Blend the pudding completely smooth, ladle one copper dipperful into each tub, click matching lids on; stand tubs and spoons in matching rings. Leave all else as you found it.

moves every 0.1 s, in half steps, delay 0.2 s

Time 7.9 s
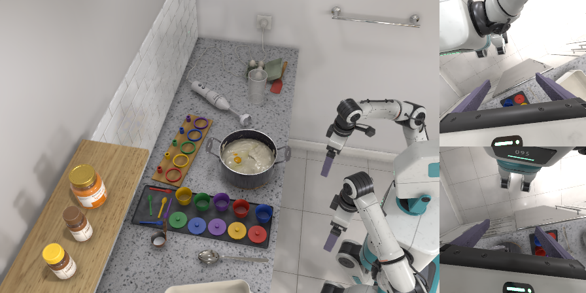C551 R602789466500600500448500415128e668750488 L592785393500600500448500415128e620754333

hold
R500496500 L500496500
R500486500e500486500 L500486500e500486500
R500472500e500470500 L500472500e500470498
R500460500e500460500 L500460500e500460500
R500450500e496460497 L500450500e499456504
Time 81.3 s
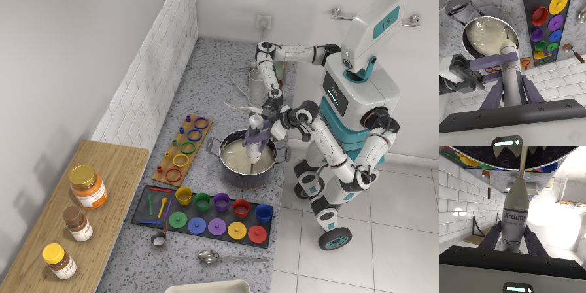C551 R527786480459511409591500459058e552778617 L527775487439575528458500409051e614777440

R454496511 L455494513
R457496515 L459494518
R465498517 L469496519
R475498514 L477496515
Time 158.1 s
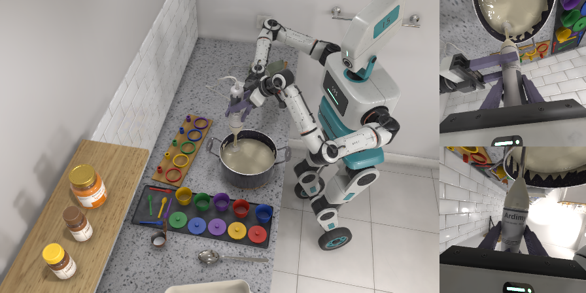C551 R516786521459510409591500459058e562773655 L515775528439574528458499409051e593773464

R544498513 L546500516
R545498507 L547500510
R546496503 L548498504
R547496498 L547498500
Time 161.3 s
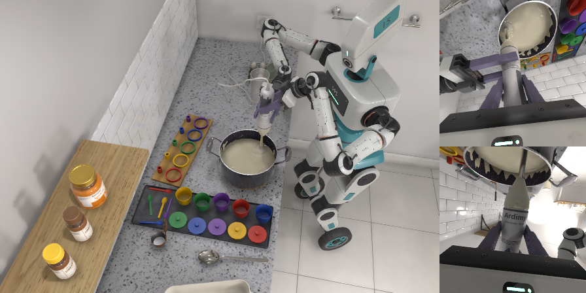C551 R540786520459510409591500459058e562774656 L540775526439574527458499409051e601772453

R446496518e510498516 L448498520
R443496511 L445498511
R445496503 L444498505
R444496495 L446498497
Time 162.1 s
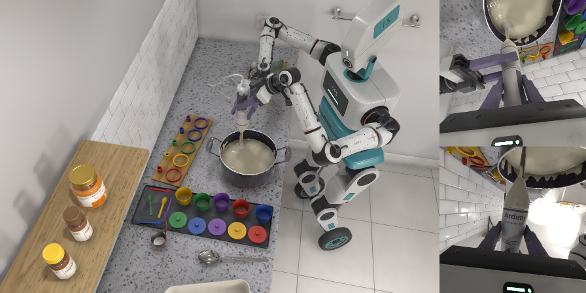C551 R517786522459511409591500459058e562773656 L517775528439574528458499409051e595771463

R460496461 L461498463
R467496456 L468498458
R473496453 L473498455
R480496448 L480498450
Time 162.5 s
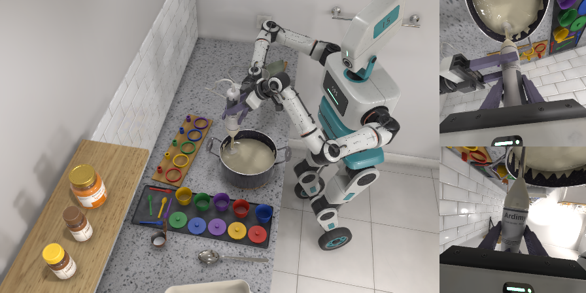C551 R508786514459511409591500459058e558773647 L508775520439574528458499409051e594771463

R487496445 L488498447
R495496442 L497498445
R501496443 L503498446
R509498445e491496446 L511498447
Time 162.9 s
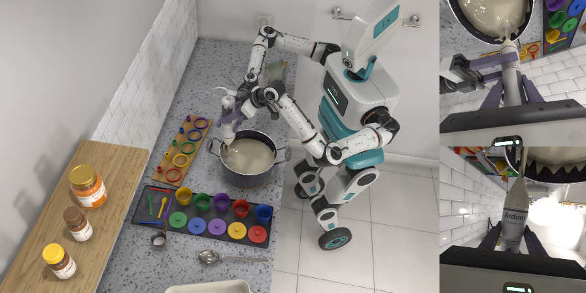C551 R505786503459511409591500459058e554773636 L505775509439574528458499409051e596772460

R517498448e494496452 L517498448
R524496449e495502457 L526498452
R530496452 L532498455
R537496457 L537498459e530502464
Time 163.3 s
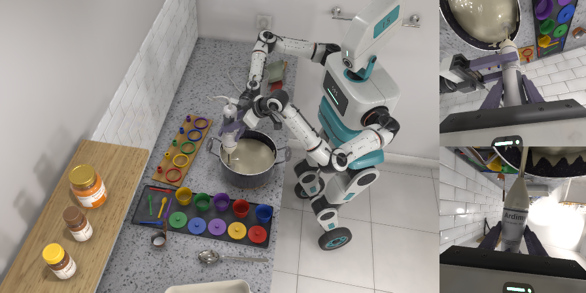C551 R508786491459511410591500459058e553772625 L508775497439574528458499409051e601774453

R543496462 L542498464
R548496469 L548498469
R551496474 L551500476
R554498482 L553500484
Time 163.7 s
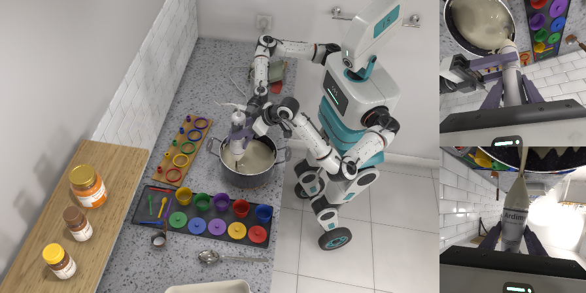C551 R517786483459511410591500458058e552773619 L516775489439574528457499410051e607776446

R557496489 L556498491
R558496495e501496494 L557498497
R556496503 L556498503
R555498511 L555500513
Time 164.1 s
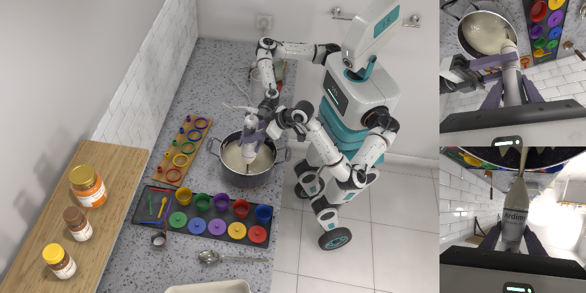C551 R528786480459511410591500458058e552773616 L528775487439574528457499410051e614778440

R552496519 L553498521
R550496526 L550498528
R545496532e501496518 L547498534
R541498537e502492525 L540500539
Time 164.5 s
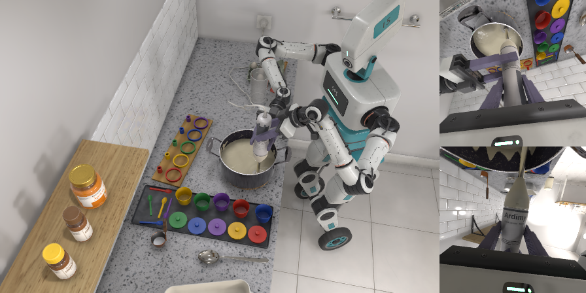C551 R540786484459511410591500458058e552773619 L539775491439574528458499409051e619779436

R536498542 L535500544
R529496547 L528500549
R523496548 L522498550e486484510
R515496543 L515498545
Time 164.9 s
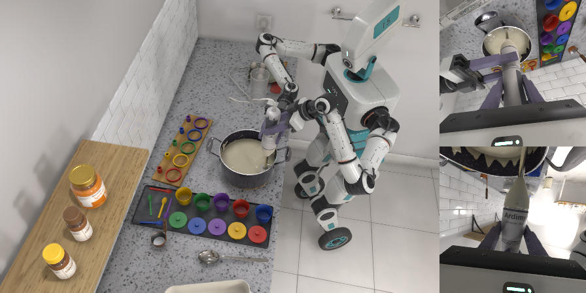C551 R547786493459510409591500459058e553772626 L547775500439574528458499409051e618778437

R509496532 L509498532
L503500517
R503498505
L502500502
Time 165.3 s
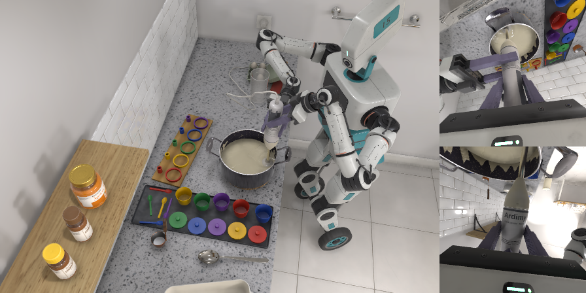C551 R549786500459510409591500459058e554773632 L549775506438574527458498409051e616776439

hold
R502496500 L502498502
R503496509 L502498511
R503496521 L503498521
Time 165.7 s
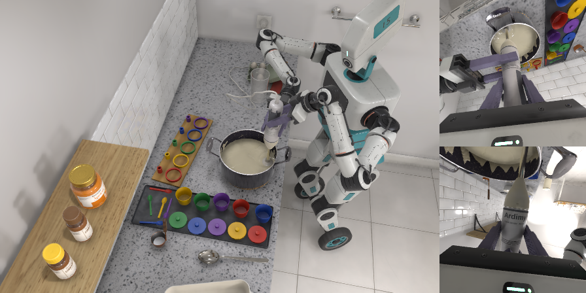C551 R549786500459510410591500459058e554773632 L549775507438574527458498409051e616776439

R498496534e509494534 L498498536
R494496548e514494551 L494498550
R487496555e519498560 L487498557
R479498553e521502560 L481500556
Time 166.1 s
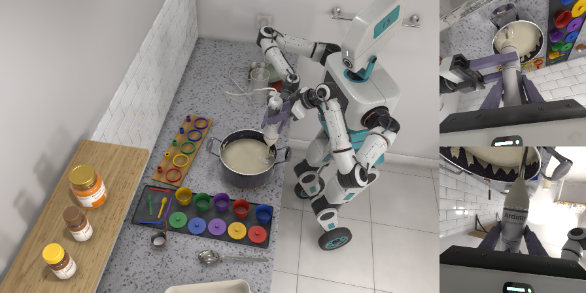C551 R549786507459510409591500459058e556773640 L548775513439574527458498409051e612774442

R472498548e522504554 L472500550
R466496545e524502553 L466498545
R459496540e523500544 L461498540
R456496535 L456498535
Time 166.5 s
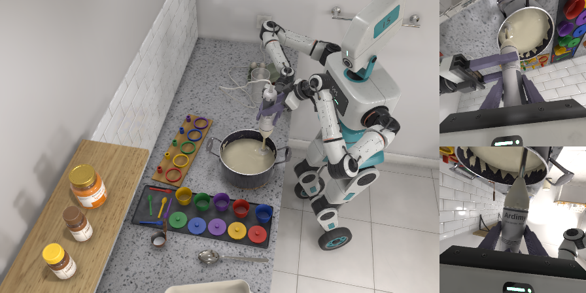C551 R543786518459511409591500459058e561773653 L543775524439575527458499409051e604771450

R451496528 L451498528
R448496520 L448498522
R445496511 L447498514
R444496505 L446498507
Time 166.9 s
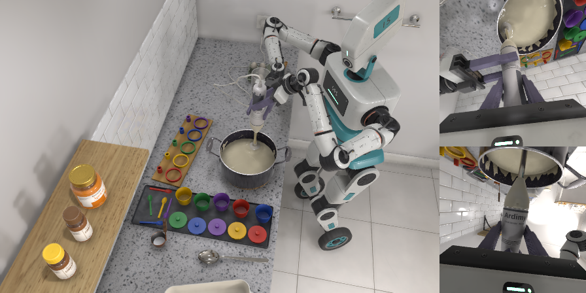C551 R533786524459511409591499459058e564774660 L532775530439575527458499409051e599770457

R444498497 L445500499
R445498491 L447500491
R448496481 L448500483
R449496476 L451498478
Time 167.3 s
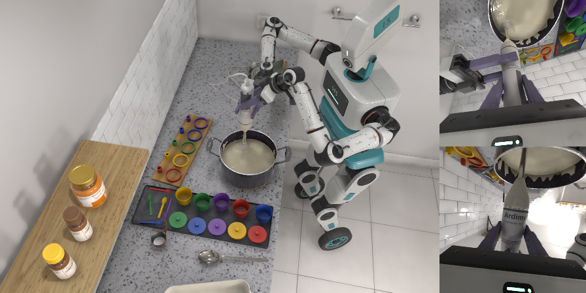C551 R521786524459511409591500459058e563774658 L521775530439574527458499409051e596770461

R455496468 L456498471
R459496463 L459498465
R464496458 L466498460
R471496453 L471498455
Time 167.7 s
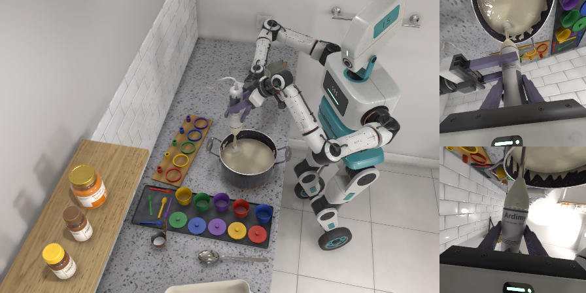C551 R511786517459511409591500459058e559773650 L510775524439574528458499409051e595770463

R478496448 L480498450
R485496445e483498444 L486498447
R493496444 L493498446
R499496445 L501498445
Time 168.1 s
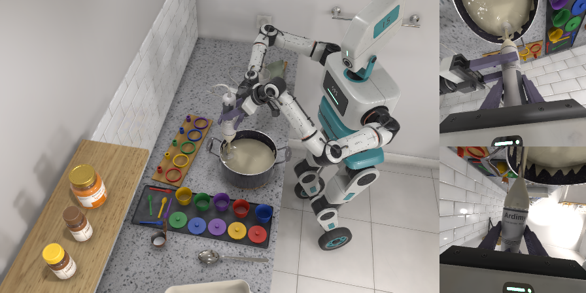C551 R505786507459511409591500459058e555773639 L505775513439574528458499409051e596771461

R507496444 L509498447
R515496446 L515498448e523502469
R523496449 L522498451
R528496450 L530496452
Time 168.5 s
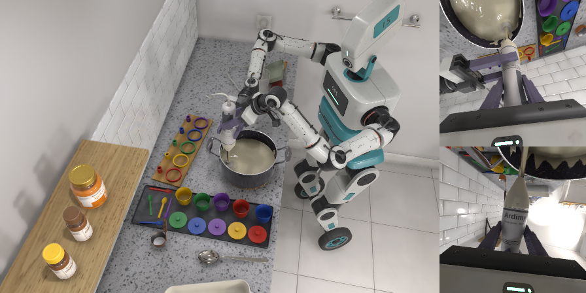C551 R506786495459511410591500459058e553772628 L506775501439574528458499409051e600772455

R536496455 L535498457
R541496460 L541498462
R546496467 L546498469
R549496472e500504478 L551498474
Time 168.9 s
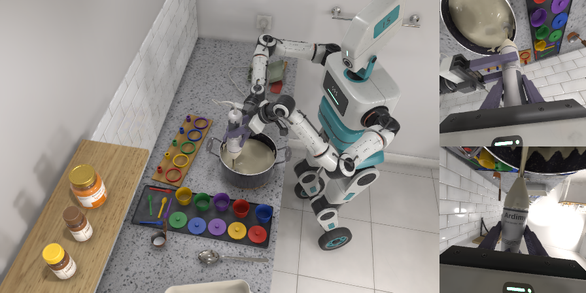C551 R513786485459511410591500459058e552773620 L513775492439574528457499410051e606774448

R554498478e500504478 L554500480
R555496487e500502486 L555498487
R558496495e500504490 L558498495
R559496501e499506494 L558498503
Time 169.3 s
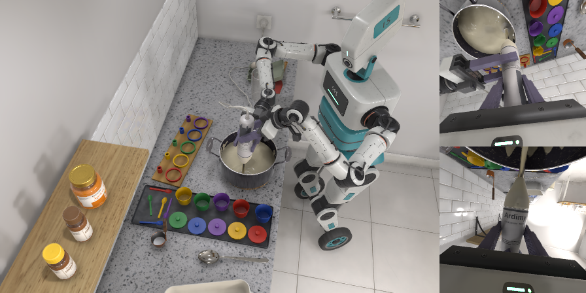C551 R524786481459511410591501458058e552773617 L524775487439574528457499410051e613777441

R555496509e500502502 L555498511
R554498517e501500506 L554500517
R551498524 L551500524
R548496530 L547498532
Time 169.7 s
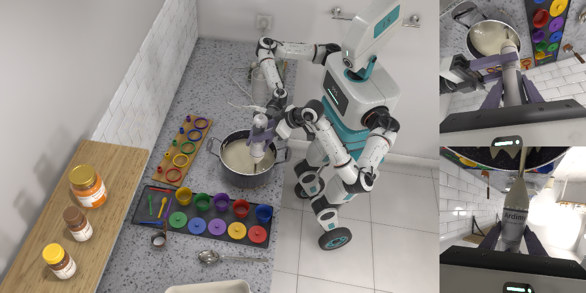C551 R536786482459511410591500458058e552773617 L536775489439574528457499410051e619778436

R541496537 L541498537
R536496540 L536498542
R531496546e502496535 L531498548e493488505
R526496551e504494539 L526498551502498498515e488486510
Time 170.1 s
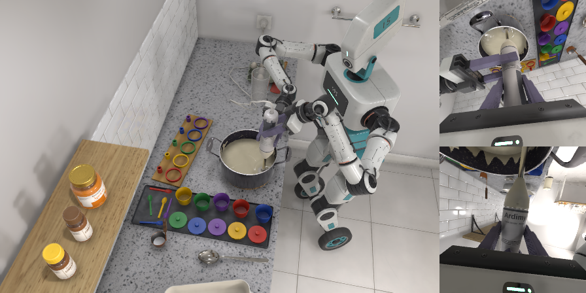C551 R545786490459511410591500459058e552774623 L545775496439574528458499409051e620778436

R517496545e504496537 L517498547e486488512
R509498534e506496527 L508500536
R505498521 L504500523
hold
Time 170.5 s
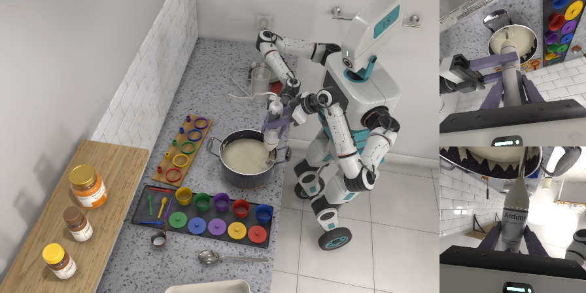C551 R549786499459510410591500459058e553773631 L549775506439574527458499409065e617775438

hold
hold
hold
hold
